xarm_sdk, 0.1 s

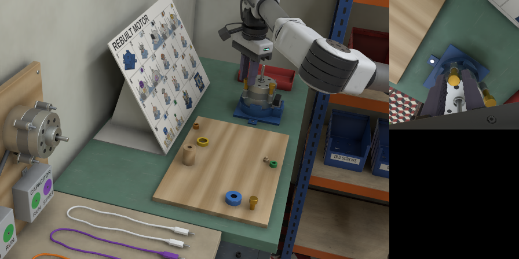R 677 -114 113, 0 0 -100, 68 -73 0, 24. Camera 635 1193 737, 11 -84 -53, -98 -18 8
arm.set_servo_cartesian([676.8, -113.6, 112.7, -179.8, 0.0, 43.0])
arm.set_gripper_position(183)

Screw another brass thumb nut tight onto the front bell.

arm.set_servo_cartesian([676.7, -112.6, 113.7, -179.8, 0.0, 74.0])
